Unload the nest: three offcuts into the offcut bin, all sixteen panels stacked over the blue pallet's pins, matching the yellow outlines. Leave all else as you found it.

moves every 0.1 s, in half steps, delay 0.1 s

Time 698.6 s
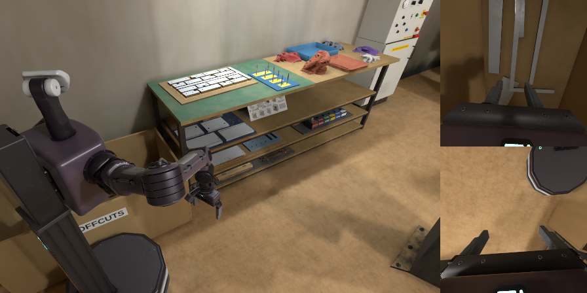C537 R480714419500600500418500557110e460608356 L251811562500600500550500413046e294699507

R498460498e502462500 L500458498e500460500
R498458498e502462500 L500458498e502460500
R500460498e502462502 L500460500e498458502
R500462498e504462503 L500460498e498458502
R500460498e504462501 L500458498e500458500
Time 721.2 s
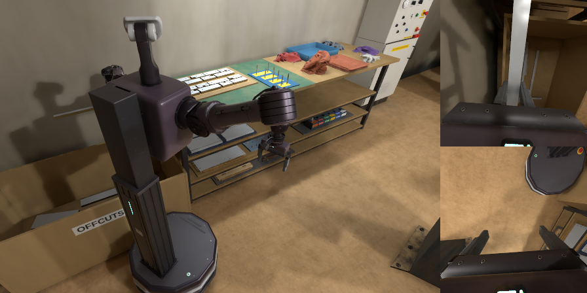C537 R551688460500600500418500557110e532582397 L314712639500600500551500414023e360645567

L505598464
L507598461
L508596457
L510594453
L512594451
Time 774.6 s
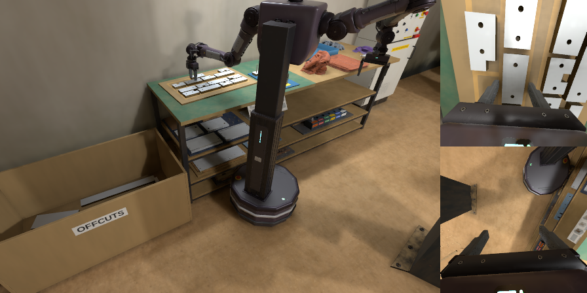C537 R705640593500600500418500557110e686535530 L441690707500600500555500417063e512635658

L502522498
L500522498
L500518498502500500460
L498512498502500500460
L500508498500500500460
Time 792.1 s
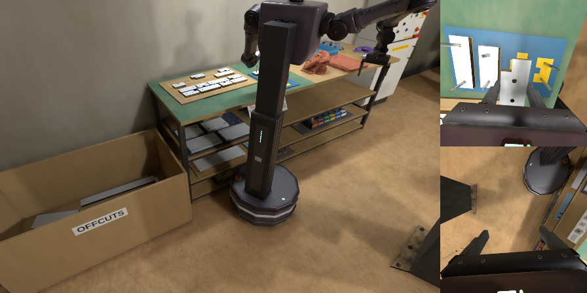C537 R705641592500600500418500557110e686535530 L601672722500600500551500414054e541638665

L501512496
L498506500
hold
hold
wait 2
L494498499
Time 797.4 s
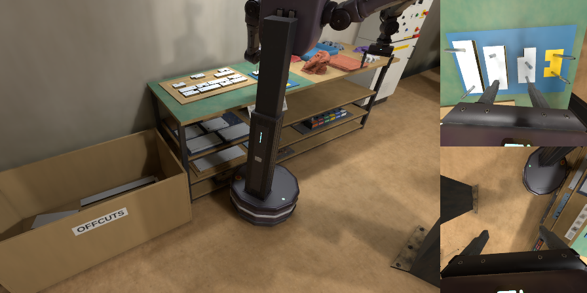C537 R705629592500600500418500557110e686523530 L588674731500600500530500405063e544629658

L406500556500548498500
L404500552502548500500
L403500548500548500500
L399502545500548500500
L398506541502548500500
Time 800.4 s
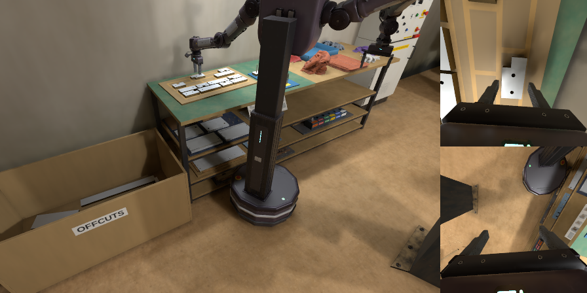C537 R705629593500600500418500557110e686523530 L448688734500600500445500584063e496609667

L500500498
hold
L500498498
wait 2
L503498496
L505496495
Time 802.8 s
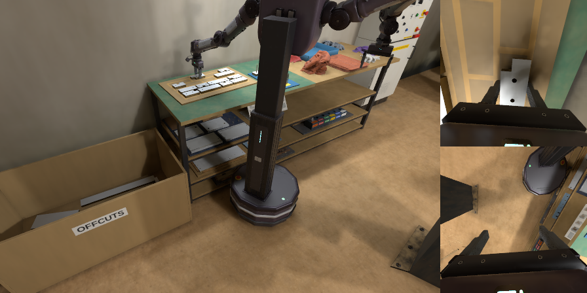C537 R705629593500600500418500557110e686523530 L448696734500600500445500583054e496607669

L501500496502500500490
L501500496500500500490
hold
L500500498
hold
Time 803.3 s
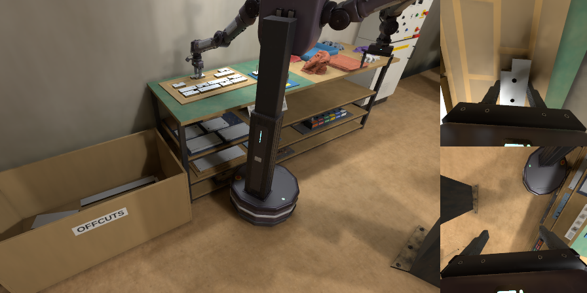C537 R705629593500600500418500557110e686523530 L448696734500600499445500584054e496608669

hold
L500482498
L502464500502498500500
L509452507500486500500
L524454515500470500500
L546470530500446500500
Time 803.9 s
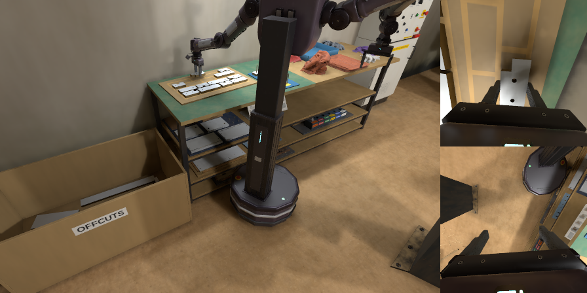C537 R705629593500600500418500557110e686523530 L450689735499600500439500579054e499611668

L565488539500426500500
L579496543500416500500
L585498540500412500500
L590498534500410500500
L595498527502408500500
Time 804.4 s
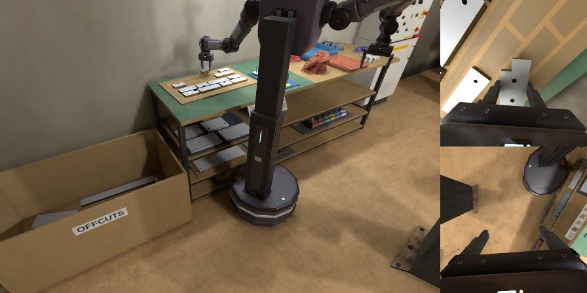C537 R705629593500600500418500557110e686523530 L470686746499600499402500517054e515619670

L601498518502410500500
L605498512500412500500
L608498506500422498500
L609496502500432498500
L608490494500442500500
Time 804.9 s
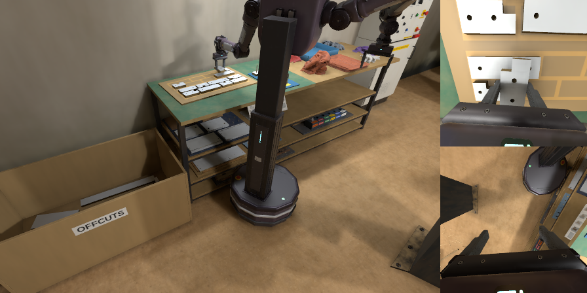C537 R705629593500600500418500557110e686523530 L498686750500600500419500441054e531626665

L606482490500448500500
L605472486500450500500
L603464482500452500500
L600462479500456500500
L600464477500458498500
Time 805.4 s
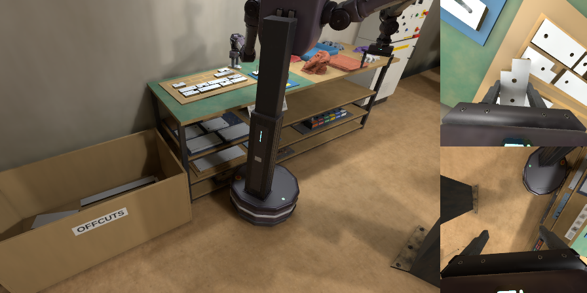C537 R705629593500600500418500557110e686523530 L528679747500600500457500410054e537630657

L598470475500458498500
L601476471500458500500
L603482467498458500500
L603490467498460498500
L602494465500460498500
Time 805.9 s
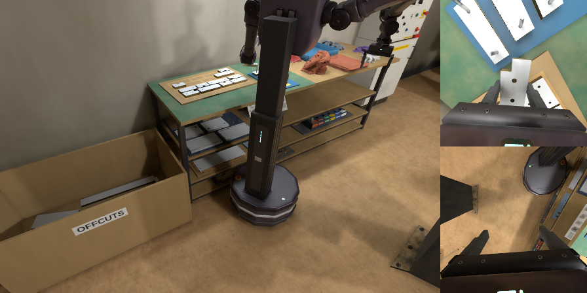C537 R705629592500600500418500557110e686523530 L556673739500600500495500400054e538630654

L602496463500460500500
L600498461500462500500
L600498461500464498500
L598496459500464498500
L594496458500466500500
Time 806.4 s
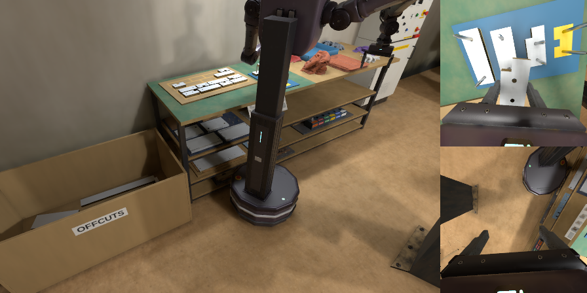C537 R705629592500600500418500557110e686523530 L585672729500600500531500405054e541630656

L579496464500472500500
L562498472500478498500
L537506483500486498500
L515512492
L503510496
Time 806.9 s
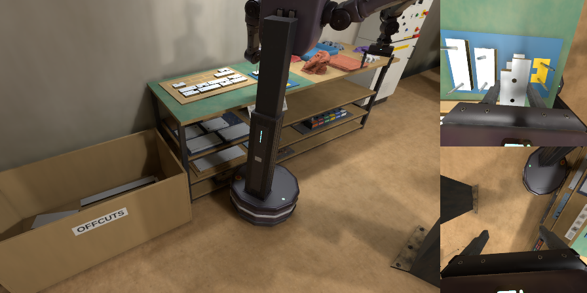C537 R705629592500600500418500557110e686523530 L602673721500600500550500414054e546629658

L496506497
L496502499
hold
hold
hold
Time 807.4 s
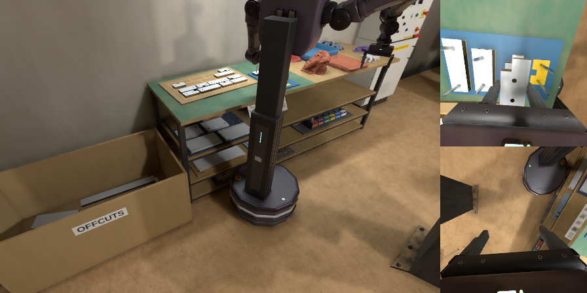C537 R705629592500600500418500557110e686523530 L602674721500600500550500413054e546629658

hold
hold
L494500501
L494500501500498500500
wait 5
L496500497
L494502497
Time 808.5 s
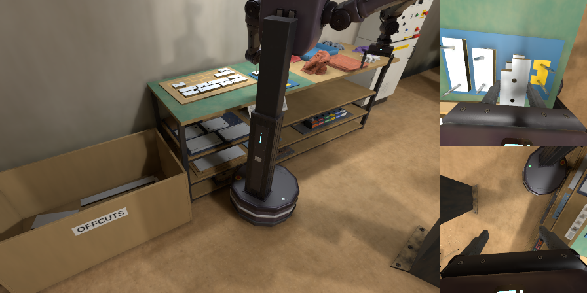C537 R705629592500600500418500557110e686523530 L602674721500600500551500414054e546629658

L496510499
L498516500
L498520498
L496524497
L496534499
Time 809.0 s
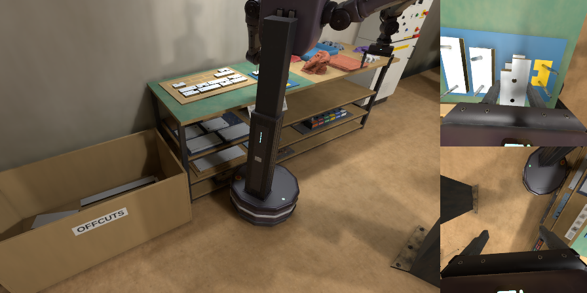C537 R705629592500600500418500557110e686523530 L602678721500600500551500414054e548630655

L496544499
L496550499
L496548499
L496532499
L496516499500500500510
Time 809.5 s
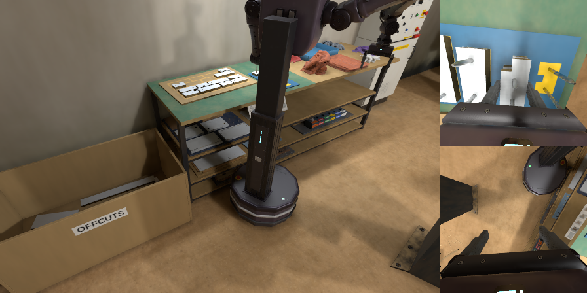C537 R705629592500600500418500557110e686523530 L602691721500600500551500414054e555630649

L496508499500502500509
hold
hold
hold
hold
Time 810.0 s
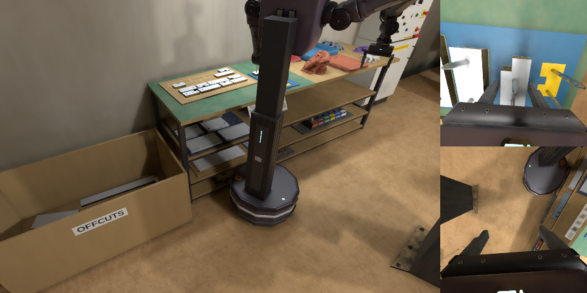C537 R705629592500600500418500557110e686523530 L602692721500600500550500413063e556630649

hold
hold
L498484500
L498464500
L494436501
L486420502
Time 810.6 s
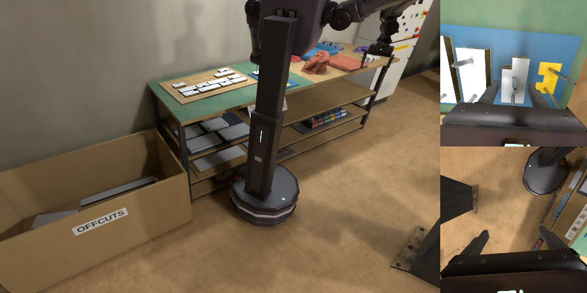C537 R705629592500600500418500557110e686523530 L601685721500600500550500414063e551630652

L459434507498498500500e450498524
L430458513
L409480516
L398494521
L396502520500498500500
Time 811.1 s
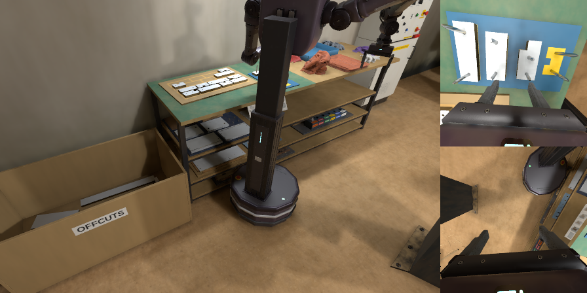C537 R705629592500600500418500557110e686523530 L583674725500600500551500414063e538631653

L396504520
L396510520
L396516522500498500500
L398524521
L401532519
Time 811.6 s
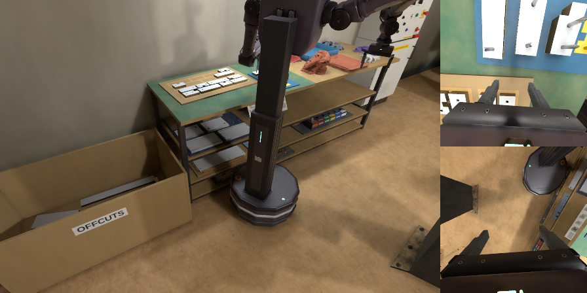C537 R705629592500600500418500557110e686523530 L555678731501600500552499415063e535631648

L401534519
L400532521500498500500
L401528519
L400522521502498502500
L396512520
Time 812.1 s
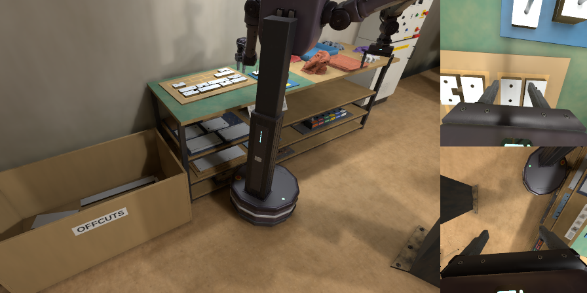C537 R705629592500600500418500557110e686523530 L528686737501600499554499416063e538631651

L396504520
L398500521500498500500
L401496519
L417494517
L438496512
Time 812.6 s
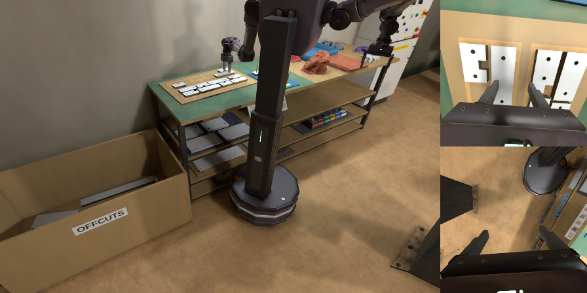C537 R705629593500600500418500557110e686523530 L502687743501600499554499416063e534628662

L461502507
L480506501
L492506499
L498504500
hold
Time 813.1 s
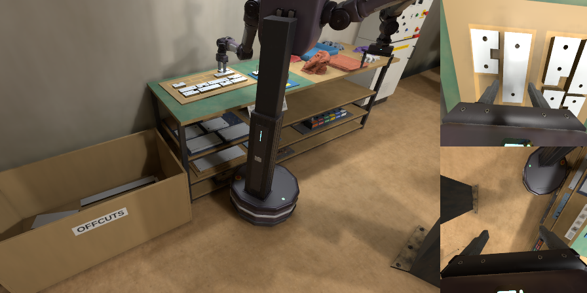C537 R705629593500600500418500557110e686523530 L496688744500600499554499416063e532626664

hold
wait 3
L501498496
hold
hold
L500500498
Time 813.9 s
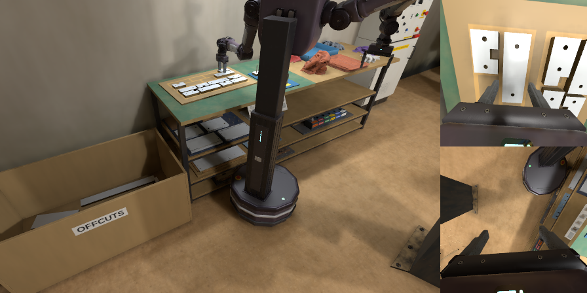C537 R705629593500600500418500557110e686523530 L496688744500600500555499416063e532627664

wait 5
L500506498502498500500
L500514498
L500520500500498500500
L500524500
L500522498
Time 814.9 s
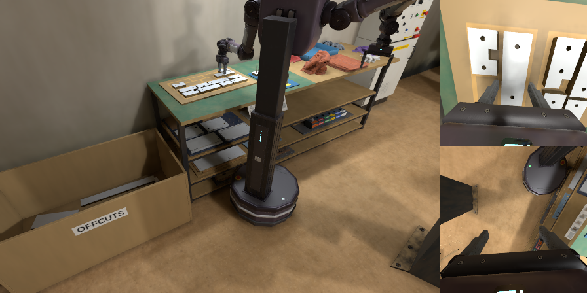C537 R705629593500600500418500557110e686523530 L497692744500600500556500417063e534626665

L500520498500500500460
L498514498500500500460
L498506498500500500460
L498502498
hold
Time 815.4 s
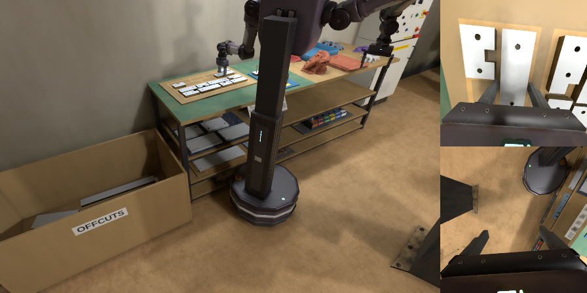C537 R705629593500600500418500557110e686523530 L497696744500600500556500417060e535626666

L498500500500500500460
L498500500500500500490
L500500498500500500490
L500500498500500500490
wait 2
L498484498
L502466500
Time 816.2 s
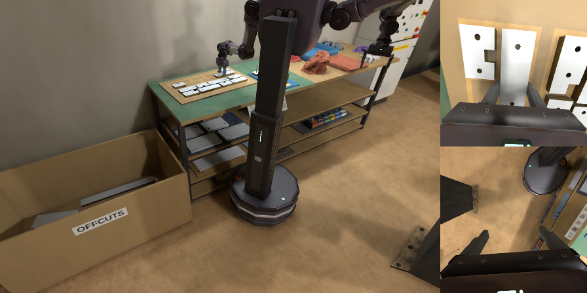C537 R705629593500600500418500557110e686523530 L497696744500600500556500417054e534626665

L516444502
L538434505
L565440509500502500500
L587450514
L595458517500502498500
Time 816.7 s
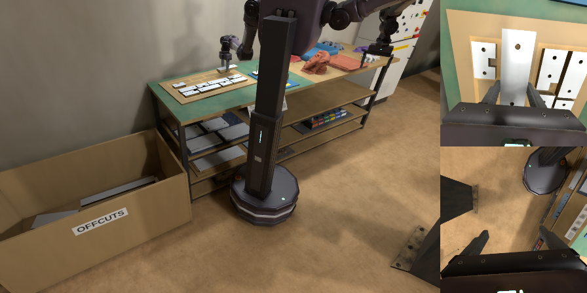C537 R705629592500600500418500557110e686523530 L508681746500600500555500416054e533627662

L597460517
L599466517500502498500
L599474517500502500500
L599484517
L601490518500502498500
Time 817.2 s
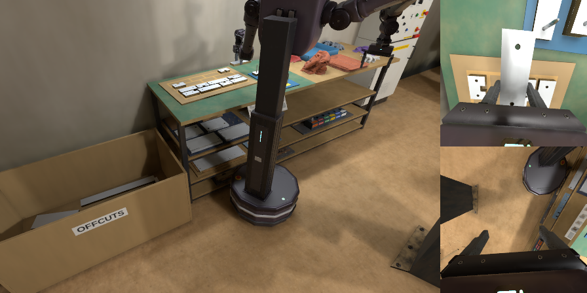C537 R705629593500600500418500557110e686523530 L535673751500600500554500416054e536626665

L603496518
L603498518500502500500
L603496518
L597494517502502498500
L583496513
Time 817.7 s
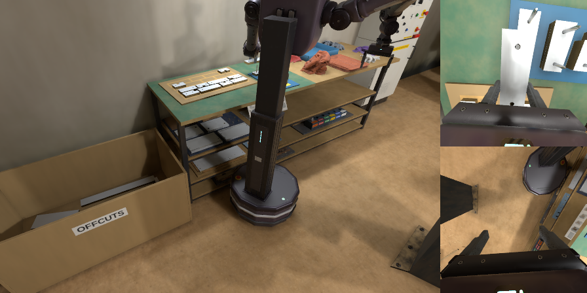C537 R705629593500600500418500557110e686523530 L563672756499600499553500415054e547623673

L561498508500502498500
L536504505
L514510502
L502510500
L498506500
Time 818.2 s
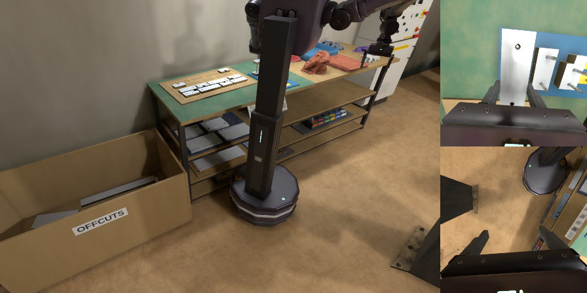C537 R705629593500600500418500557110e686523530 L576674758500600500551499414054e553621675

hold
hold
hold
hold
hold
hold
L496498499
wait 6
L498500498
L499504496
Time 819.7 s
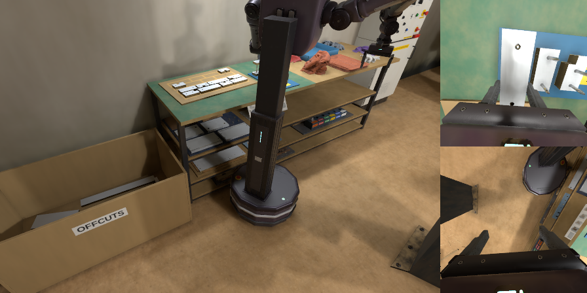C537 R705629593500600500418500557110e686523530 L575674758500600500551500414054e554621675

L499510496
L498516498
L498520498500502500500
L498524500
L496534499502500500500e511500495
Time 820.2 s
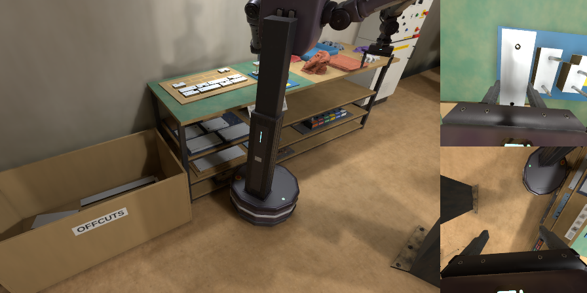C537 R705629592500600500418500557110e686523530 L576679758500600500551499414054e556621674

L496544499e513500496
L496548497
L498546498
L498532498
L498516498500500500510
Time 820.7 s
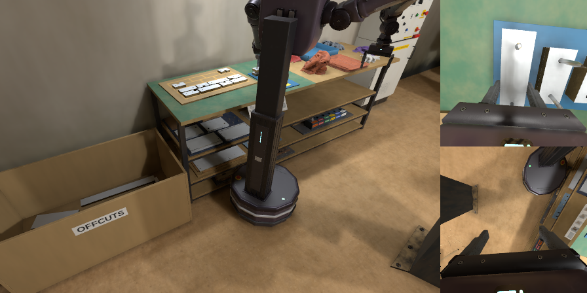C537 R705629592500600500418500557110e686523530 L576691758500600500551500414054e559620673

L496506499500500500509
hold
hold
hold
hold
